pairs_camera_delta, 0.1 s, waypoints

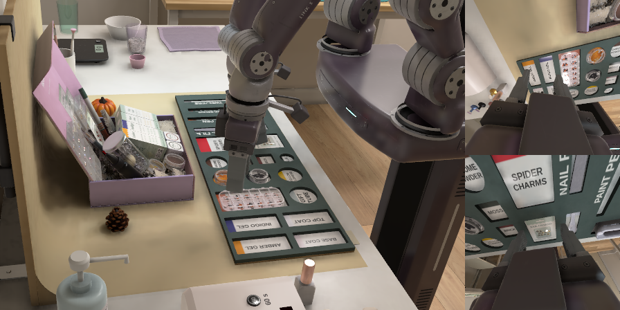R 54 -59 1310, 20 79 57, -24 -53 82, 71. L 10 36 987, -10 85 51, 18 -49 85, 51. Base. Camera 674, 9 -85 -52

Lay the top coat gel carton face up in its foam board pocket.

R: position x=-55 y=-67 z=+26 rotation rx=-2.3 ry=-9.4 rz=+1.5 | L: position x=-58 y=-51 z=+73 rotation rx=-5.2 ry=+15.0 rz=+15.6 grip=+21 | base forward=+0 left=+1 turn_left=+0.0
